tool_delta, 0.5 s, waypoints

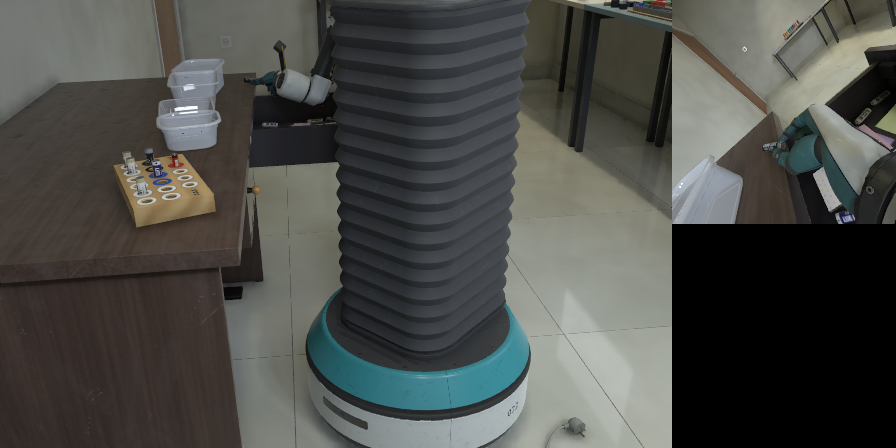R -242 403 1854, -85 21 49, 51 2 86, 3, tips 17 34 124, 16 60 125, 6 44 67, -10 41 59, -21 40 54. Base. Camera 1141, -1 42 91, 100 3 0

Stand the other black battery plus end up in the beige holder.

R520477469490509527497t499504499i500497499m500500500r500500500l501499500 B500500500
